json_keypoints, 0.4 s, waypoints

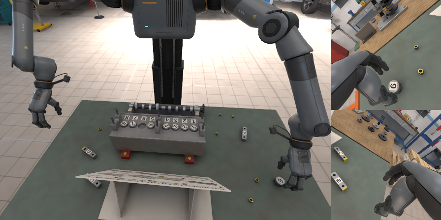R 473 -458 185, 1 1 -100, 99 -17 1, 61, tips 16 8 124, 27 85 125, 6 85 125, -13 40 66. L 589 514 60, 0 0 -100, -100 0 0, 60, tips 17 -9 124, 27 -85 125, 6 -85 125, -13 -40 66. Base. Camera 917 85 704, -72 -8 -69, -9 100 -2
{"right": {"points": [472.3, -458.7, 305.2, 433.4, -451.2, 185.0, 512.7, -464.9, 185.4], "thumb": [16.2, 7.9, 123.6], "index": [27.0, 84.9, 124.7], "middle": [5.6, 85.0, 124.6], "ring": [-13.1, 40.3, 66.3]}, "left": {"points": [588.4, 513.8, 180.5, 548.8, 514.2, 60.3, 628.8, 513.9, 60.6], "thumb": [16.7, -8.5, 123.7], "index": [27.0, -84.8, 125.1], "middle": [5.6, -85.3, 124.6], "ring": [-13.1, -40.5, 66.3]}, "base": [0.0, 0.0, 0.000]}

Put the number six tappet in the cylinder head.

{"right": {"points": [472.5, -458.6, 305.2, 433.5, -451.0, 185.0, 512.9, -464.8, 185.4], "thumb": [16.3, 7.9, 123.6], "index": [26.9, 85.1, 124.7], "middle": [5.6, 85.2, 124.6], "ring": [-13.3, 40.2, 65.7]}, "left": {"points": [590.0, 516.0, 153.8, 554.7, 516.6, 33.7, 626.3, 516.3, 34.0], "thumb": [16.7, -13.5, 123.7], "index": [27.0, -81.8, 125.1], "middle": [5.6, -80.3, 124.6], "ring": [-13.3, -40.4, 66.0]}}
